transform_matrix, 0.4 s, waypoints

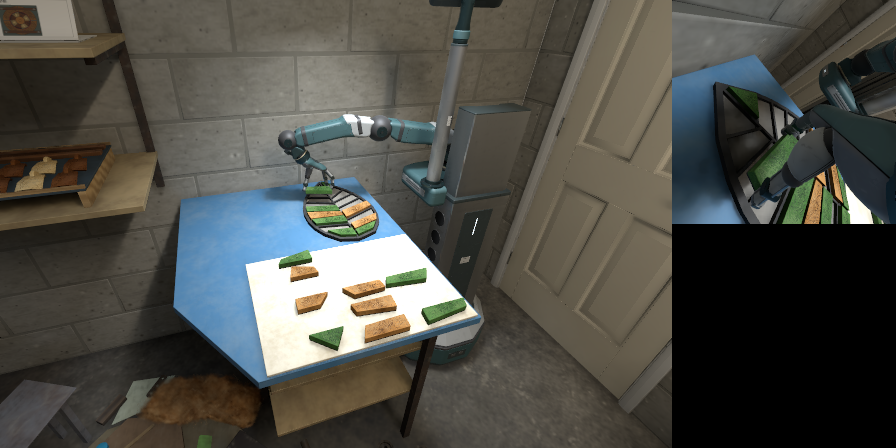R 178 565 66, -14 1 -99, -1 -100 -1, 93, tips 16 -10 124, 21 95 127, 4 102 125. Base. Camera -1054 914 711, 79 -28 -54, -32 -95 2
matrix: 0.990 -0.008 -0.141 0.178 -0.007 -1.000 0.008 0.565 -0.141 -0.007 -0.990 0.066; gripper: 0.093; thumb: 0.016 -0.010 0.124; index: 0.021 0.095 0.127; middle: 0.004 0.102 0.125
base: 0.000 0.000 0.000

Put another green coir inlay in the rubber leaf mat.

matrix: 0.990 -0.008 -0.139 0.176 -0.007 -1.000 0.004 0.565 -0.139 -0.003 -0.990 0.059; gripper: 0.079; thumb: 0.015 0.003 0.127; index: 0.020 0.096 0.126; middle: 0.005 0.093 0.125
